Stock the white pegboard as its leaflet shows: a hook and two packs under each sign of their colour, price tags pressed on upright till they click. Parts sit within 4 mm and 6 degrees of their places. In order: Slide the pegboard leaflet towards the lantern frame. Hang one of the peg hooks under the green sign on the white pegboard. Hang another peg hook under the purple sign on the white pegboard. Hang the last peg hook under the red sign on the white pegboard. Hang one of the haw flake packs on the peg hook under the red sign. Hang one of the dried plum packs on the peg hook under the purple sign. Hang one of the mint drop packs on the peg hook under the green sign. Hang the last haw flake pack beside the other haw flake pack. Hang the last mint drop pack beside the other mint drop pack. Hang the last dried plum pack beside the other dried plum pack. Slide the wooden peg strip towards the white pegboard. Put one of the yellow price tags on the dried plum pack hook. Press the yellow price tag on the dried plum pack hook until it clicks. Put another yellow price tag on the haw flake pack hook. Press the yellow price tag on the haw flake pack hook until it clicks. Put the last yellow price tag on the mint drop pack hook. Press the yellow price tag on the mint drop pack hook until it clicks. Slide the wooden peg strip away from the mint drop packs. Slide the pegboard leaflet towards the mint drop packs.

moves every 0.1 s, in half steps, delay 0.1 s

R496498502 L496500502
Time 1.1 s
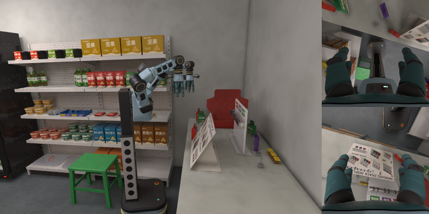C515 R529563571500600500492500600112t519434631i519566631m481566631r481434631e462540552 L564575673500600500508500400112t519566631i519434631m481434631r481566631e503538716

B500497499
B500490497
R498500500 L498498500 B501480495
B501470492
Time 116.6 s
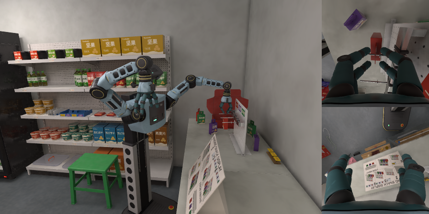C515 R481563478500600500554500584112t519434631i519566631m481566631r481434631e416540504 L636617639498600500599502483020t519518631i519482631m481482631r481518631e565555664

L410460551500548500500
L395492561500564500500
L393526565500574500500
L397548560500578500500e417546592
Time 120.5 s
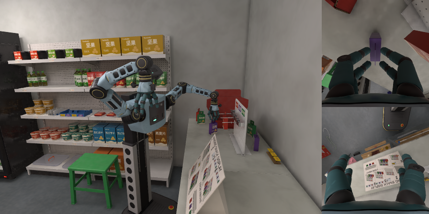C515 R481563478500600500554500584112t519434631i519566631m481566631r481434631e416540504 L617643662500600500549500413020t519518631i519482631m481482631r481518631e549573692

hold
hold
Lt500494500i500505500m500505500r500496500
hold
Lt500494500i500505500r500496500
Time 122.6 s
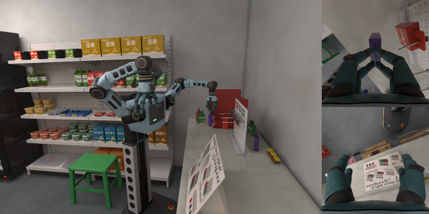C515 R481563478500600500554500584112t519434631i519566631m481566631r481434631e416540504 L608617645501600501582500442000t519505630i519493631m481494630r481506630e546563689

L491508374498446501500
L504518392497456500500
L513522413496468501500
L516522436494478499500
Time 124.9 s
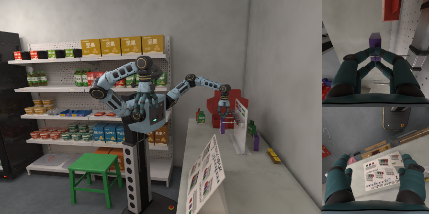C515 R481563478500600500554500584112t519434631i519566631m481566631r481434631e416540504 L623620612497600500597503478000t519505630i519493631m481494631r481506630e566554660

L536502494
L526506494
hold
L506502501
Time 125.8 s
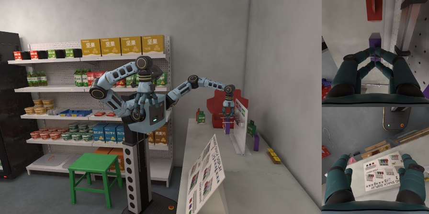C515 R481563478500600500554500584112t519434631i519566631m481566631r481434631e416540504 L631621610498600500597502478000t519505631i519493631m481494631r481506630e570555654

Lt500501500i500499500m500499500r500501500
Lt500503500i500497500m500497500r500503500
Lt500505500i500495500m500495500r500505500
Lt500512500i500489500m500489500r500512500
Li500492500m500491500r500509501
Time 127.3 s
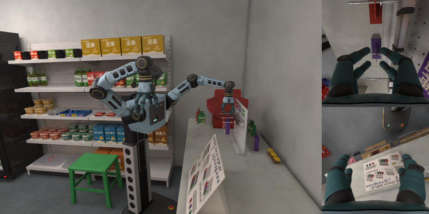C515 R481563477500600500554500584112t519434631i519566631m481566631r481434631e416540504 L630613614498600500597502478021t519518631i519482631m481482631r481518631e568553655

L467462644504508505500
L464484657505518506500
L464498660505530506500
L462510658505538506500
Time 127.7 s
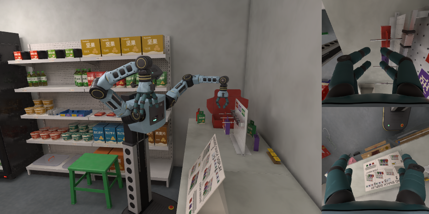C515 R481563478500600500554500584112t519434631i519566631m481566631r481434631e416540504 L625606637496600501596504472021t519518631i519482631m481482631r481518631e560554670

L461516656504544505500
L460522655504548505500e449560577
L459528653501552504500e445542562
L459532653501556504500e438518547
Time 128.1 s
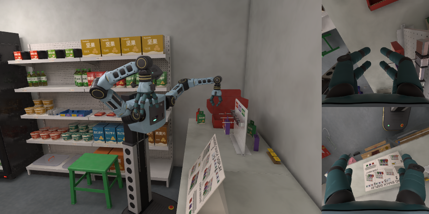C515 R481563478500600500554500584112t519434631i519566631m481566631r481434631e416540504 L620609664495600503586505449021t519518631i519482631m481482631r481518631e552565686

L459534653500556503500
L459536653500558500500
L457540655499558498500
L457542655499560498500
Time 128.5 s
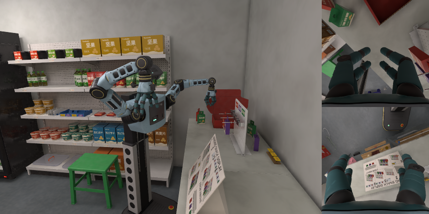C515 R481563478500600500554500584112t519434631i519566631m481566631r481434631e416540504 L614615690496600502565505424021t519518631i519482631m481482631r481518631e542567693

L459544653498560497500
L461542644498558497500
L465542633498554497500
L469538612499548496500
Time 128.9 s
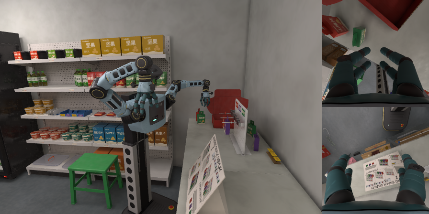C515 R481563478500600500554500584112t519434631i519566631m481566631r481434631e416540504 L608622715498600500535501406021t519518631i519482631m481482631r481518631e535569697

L474534592499538496500
L481526566500524497500
L485518545502512499500
L492510525
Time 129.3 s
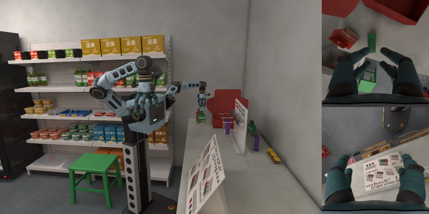C515 R481563478500600500554500584112t519434631i519566631m481566631r481434631e416540504 L605628730500600499515499401021t519518631i519482631m481482631r481518631e535572698

hold
hold
hold
hold
hold
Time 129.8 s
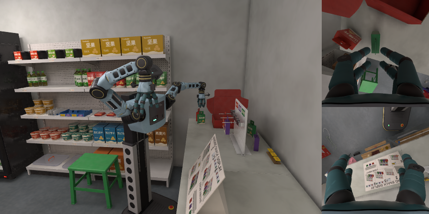C515 R481563478500600500554500584112t519434631i519566631m481566631r481434631e416540504 L604629732500600500514500401021t519518631i519482631m481482631r481518631e536573698

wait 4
L498498497
hold
hold
hold
L500526500500502500500
L502552499
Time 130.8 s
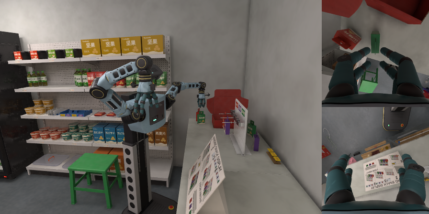C515 R481563478500600500554500584112t519434631i519566631m481566631r481434631e416540504 L604629732500600500514500401021t519518631i519482631m481482631r481518631e535573698

L502570499
L500568497
L499552498
L499534498
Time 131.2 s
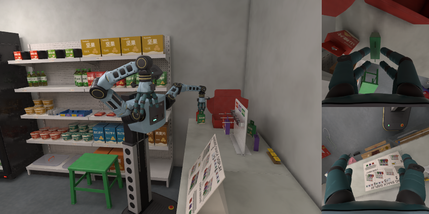C515 R481563478500600500554500584112t519434631i519566631m481566631r481434631e416540504 L605640732500600500514500401021t519518631i519482631m481482631r481518631e537575698

hold
L497504500
hold
hold
hold
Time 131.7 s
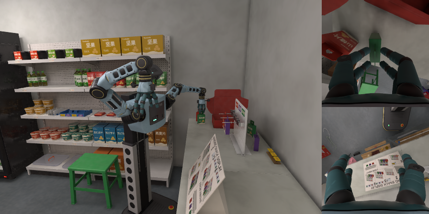C515 R481563478500600500554500584112t519434631i519566631m481566631r481434631e416540504 L605644732500600500514500401021t519518631i519482631m481482631r481518631e537576698

Lt500495500i500506500m500505500r500494500
hold
Lt500495500
Lt500495500i500506500m500505500r500494500
Lt500495500i500506500m500505500r500494500
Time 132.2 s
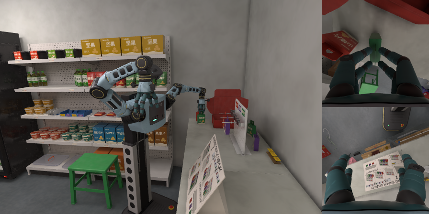C515 R481563478500600500554500584112t519434631i519566631m481566631r481434631e416540504 L605644732500600500514500401011t519514631i519487631m481486631r481513631e537576698

Lt500495500i500506500r500494500
Lt500495500i500506500m500505500r500494500
Lt500495500m500505500
Lt500500499i500501499m500505500r500499499
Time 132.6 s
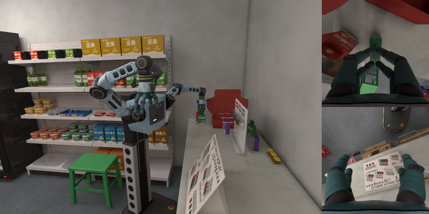C515 R481563478500600500554500584112t519434631i519566631m481566631r481434631e416540504 L605644732500600500514500401001t519509631i519492632m481490631r481508631e537576698

Lt500495497i500510495m500508496r500491495
Lt500489494i500519490m500516491r500482490
Lt500484491i500525485m500522486r500475485
L499494498t500485492i500523486m500521487r500476486
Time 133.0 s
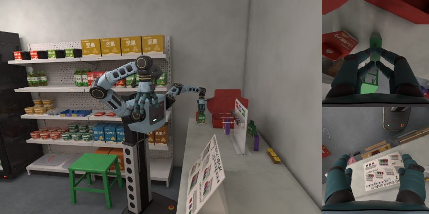C515 R481563478500600500554500584112t519434631i519566631m481566631r481434631e416540504 L605644732500600500514500401000t519507631i519494631m481493631r481506631e537576698

L498470497
L498440494
L497406474
L497386451
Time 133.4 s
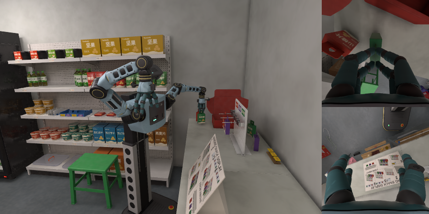C515 R481563478500600500554500584112t519434631i519566631m481566631r481434631e416540504 L605640732500600500514500401000t519506630i519494631m481493630r481506631e536575698

L496374424e468462498
L494374405e465460495
L490382385
L486396373497502500500
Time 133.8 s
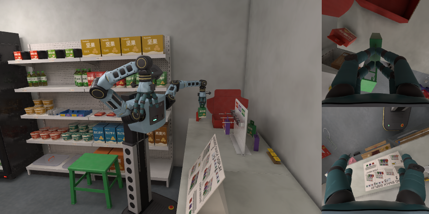C515 R481563478500600500554500584112t519434631i519566631m481566631r481434631e416540504 L604620721500600501514501401000t519506630i519494631m481493630r481505631e531569698

L483412360497512500500
L482428353497522500500
L482444346498534501500
L480458340498544501500
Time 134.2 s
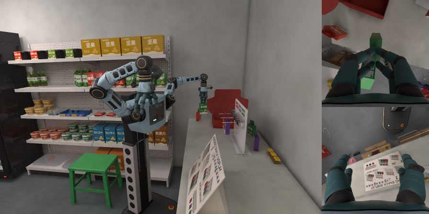C515 R481563478500600500554500584112t519434631i519566631m481566631r481434631e416540504 L602604699501600501508501400000t519506630i519494631m481493630r481505631e526562696

L480472337498552501500
L479484335497558502500
L479494335496562501500
L480504337496566501500e552498484
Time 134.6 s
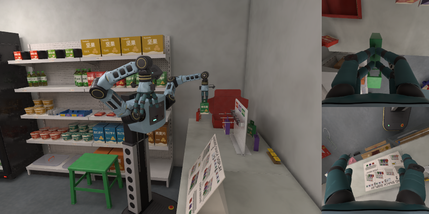C515 R481563478500600500554500584112t519434631i519566631m481566631r481434631e416540504 L599599672501600502480502402000t519506630i519494631m481493630r481505631e528560695

L481512336496570501500e562496479
L484520336497572502500e577496469
L486528335496576501500e586498460
L490536337496578501500e583484444
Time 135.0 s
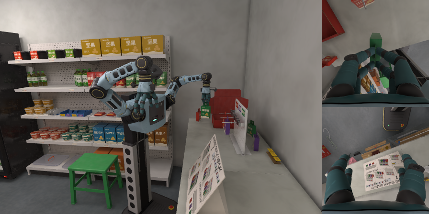C515 R481563478500600500554500584112t519434631i519566631m481566631r481434631e416540504 L596600644501600502444502417000t519506630i519494631m481493630r481505631e538560692

L495542340496580501500
L498546343496582501500
L504550348496584501500
L510552356494582502500
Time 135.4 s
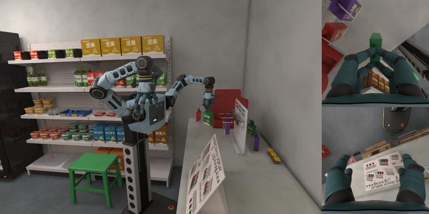C515 R481563478500600500554500584112t519434631i519566631m481566631r481434631e416540504 L595607618500600503413502450000t519506630i519494631m481493630r481505631e551554679

L520552374493578501500
L528550394493570501500
L534542417494560499500
L537534440494548499500
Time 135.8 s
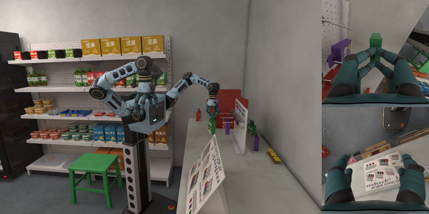C515 R481564477500600500554500584112t519434631i519566631m481566631r481434631e416540504 L597615595500600502400500494000t519506630i519494631m481493630r481505631e562549661

L533524461496534498500e531520462
L527516479496522498500e525522480
L517508492
hold
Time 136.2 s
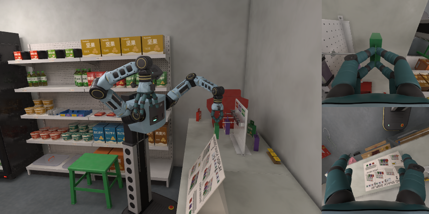C515 R481563477500600500554500584112t519434631i519566631m481566631r481434631e416540504 L603620586500600501401500517000t519506630i519494631m481493630r481505631e567552653

L501500502
hold
hold
hold
hold
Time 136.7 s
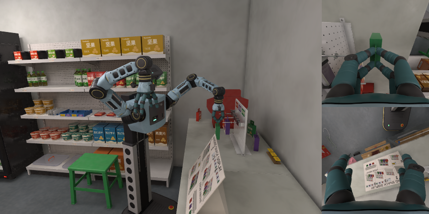C515 R481563478500600500554500584112t519434631i519566631m481566631r481434631e416540504 L604621586500600500402501519000t519506630i519494631m481493630r481505631e568552653

hold
hold
L498498504
Lt500486494m500522487
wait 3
